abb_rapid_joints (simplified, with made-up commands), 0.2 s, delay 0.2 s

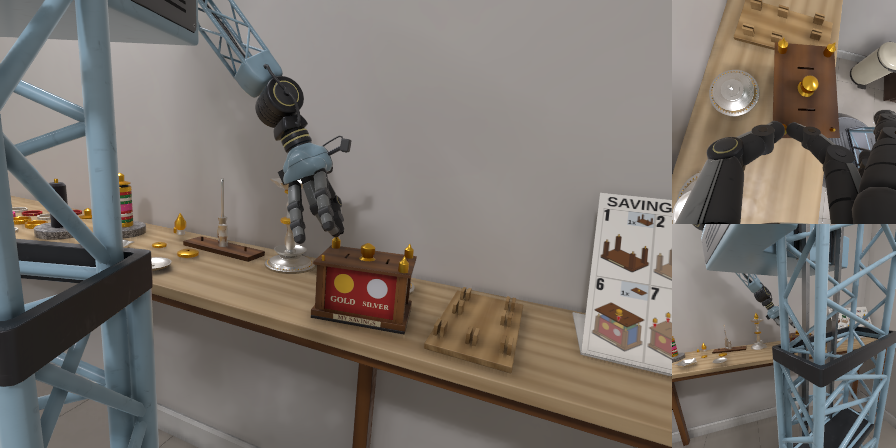R joints -23 71 -42 120 53 14 140, 504 -263 161, -17 -48 -86, -97 22 8, 2, tips 0 -11 174, 30 117 163, 0 13 178, -30 117 163. Torso joints 787. Base. Camera -333 -328 363, 97 7 -23, 9 -99 6
MoveAbsJ [-22.8,71.2,-42.0,119.7,53.3,13.8,139.6], v10, fine, tool0;
g_MoveTo 1.6;
Set_thumb [0.0,-11.4,174.2];
Set_index [30.3,117.5,162.8];
Set_middle [0.0,13.5,177.7];
Set_ring [-30.3,117.4,162.8];
Set_torso [786.7];
Set_base [0.0,0.0,0.0];

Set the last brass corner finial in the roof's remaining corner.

MoveAbsJ [-23.2,71.0,-42.4,120.0,53.2,14.2,139.6], v10, fine, tool0;
g_MoveTo 22.0;
Set_thumb [0.0,-23.6,175.4];
Set_index [30.3,122.5,158.8];
Set_middle [0.0,21.9,177.7];
Set_ring [-30.3,124.0,158.4];
Set_base [0.1,0.0,0.0];
